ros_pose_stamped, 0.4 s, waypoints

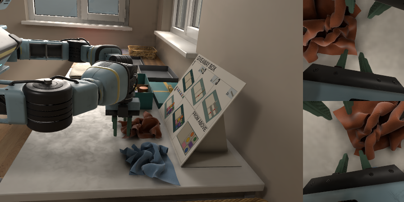R 589 -20 23, 0 1 -100, 100 0 0, 34. L 582 90 23, 0 -12 -99, -100 -1 0, 34. Base. Camera 552 -815 444, 15 92 -35, 99 -14 7
right_pose: {position: {x: 0.5893, y: -0.0203, z: 0.0227}, orientation: {x: -0.708, y: -0.706, z: -0.007, w: 0.003}}
right_gripper: {position: 0.0340}
left_pose: {position: {x: 0.5824, y: 0.0898, z: 0.0231}, orientation: {x: 0.708, y: -0.703, z: 0.042, w: 0.042}}
left_gripper: {position: 0.0336}
base: {forward: 0.0000, left: 0.0000, turn_left: 0.000}

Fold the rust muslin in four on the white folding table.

right_pose: {position: {x: 0.5928, y: -0.0206, z: 0.0183}, orientation: {x: -0.708, y: -0.706, z: -0.007, w: 0.003}}
left_pose: {position: {x: 0.5811, y: 0.0901, z: 0.0202}, orientation: {x: 0.708, y: -0.703, z: 0.042, w: 0.042}}
base: {forward: 0.0000, left: 0.0002, turn_left: 0.000}
